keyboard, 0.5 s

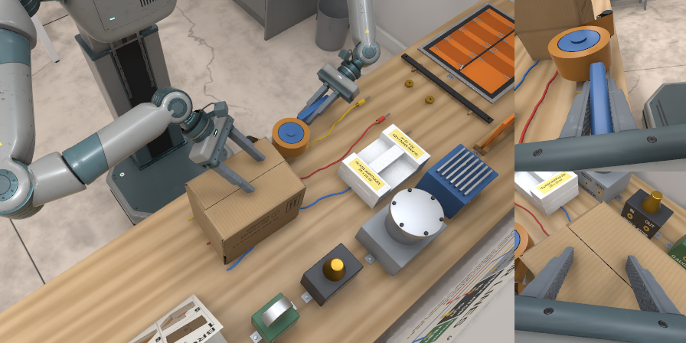R 6 847 489, 66 73 -19, -27 0 -96, 80. L 164 978 756, -68 43 -60, -66 0 75, 22. Base. Camera 1053, 1 87 50, 100 -2 0

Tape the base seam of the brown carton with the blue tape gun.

L> d4 r57 s5 k2 e1 l3 x22
